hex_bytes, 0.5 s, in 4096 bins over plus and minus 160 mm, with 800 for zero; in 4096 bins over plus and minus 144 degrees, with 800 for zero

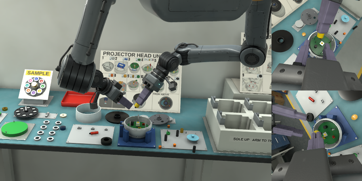R 45 616 1299, -55 80 -25, 39 51 77, 1. L -13 614 1277, 64 67 37, 50 1 -87, 38. Base. Camera 780, 2 40 92, 100 -4 0

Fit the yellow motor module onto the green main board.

6BF7D79706E0791931FFF5EF6CA61D8DB6956A497E800800800
